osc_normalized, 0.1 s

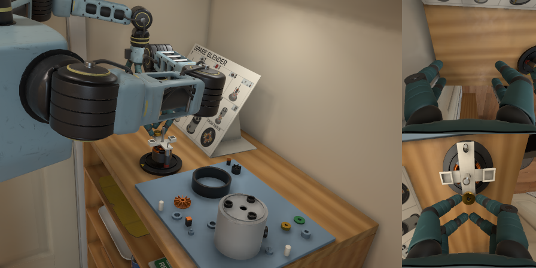R 486 42 97, 0 0 -100, -94 35 0, 21, tips 19 -19 130, 19 18 131, -19 8 127, -19 -9 127. L 584 235 160, 0 -1 -100, -31 -95 1, 91, tips 18 53 131, 19 -54 131, -19 -53 131, -19 53 131. Base. Camera -208 -672 577, 71 55 -44, 65 -75 10

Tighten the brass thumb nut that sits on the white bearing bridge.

[-0.023, -0.007, 0.000, 0.000, 0.001, 0.348, 0.63, 0.000, 0.000, 0.000, 0.000, 0.000, 0.000, 0.000, 0.000, 0.000, 0.000, 0.000, 0.000, 0.000, 0.000, 0.000, 0.000, 0.000, 0.000, -0.63, 0.000, 0.000, 0.000, 0.000, 0.000, 0.000, 0.000, 0.000, 0.000, 0.000, 0.000, 0.000, 0.000, 0.000, 0.000]
